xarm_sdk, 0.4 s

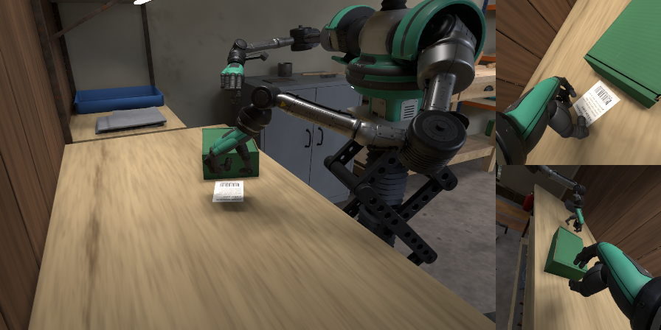R 461 -209 994, 9 29 -95, 29 91 31, 32, tips 15 23 124, 23 70 125, 6 70 125, -10 40 66, -21 39 60. L 545 189 892, -7 2 -100, -94 35 8, 28, tips 16 -17 106, 16 -76 108, 6 -44 75, -10 -40 66, -22 -39 60. Base. Camera 643 912 1241, -18 -90 -40, -98 20 -1
right.set_servo_cartesian([460.7, -208.9, 994.0, 162.1, 0.1, 162.5])
right.set_gripper_position(285)
right.move_thumb(15.1, 23.1, 124.3)
right.move_index(23.3, 70.3, 125.2)
right.move_middle(6.2, 70.3, 125.1)
right.move_ring(-10.2, 40.3, 66.1)
right.move_little(-21.4, 39.3, 59.8)
left.set_servo_cartesian([544.7, 189.0, 891.8, 175.6, -0.3, -110.3])
left.set_gripper_position(247)
left.move_thumb(15.9, -17.2, 106.5)
left.move_index(16.0, -76.4, 107.9)
left.move_middle(6.0, -43.8, 74.5)
left.move_ring(-9.8, -39.9, 66.0)
left.move_little(-21.5, -38.9, 59.8)
base.move(0.0, 0.0, 0.0)

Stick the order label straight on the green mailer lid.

right.set_servo_cartesian([477.0, -225.5, 972.1, 159.6, 0.3, 172.7])
right.set_gripper_position(281)
right.move_thumb(15.4, 23.6, 124.7)
right.move_middle(6.2, 70.4, 125.1)
right.move_ring(-10.3, 40.1, 66.6)
right.move_little(-20.9, 39.2, 60.2)
left.set_servo_cartesian([544.7, 180.8, 912.5, 184.5, -2.0, -125.8])
left.move_thumb(15.9, -16.8, 106.3)
left.move_index(16.5, -75.7, 107.7)
left.move_middle(5.9, -43.8, 74.6)
left.move_ring(-9.8, -40.0, 66.3)
left.move_little(-21.4, -38.9, 59.9)
base.move(0.0, -0.1, 0.0)
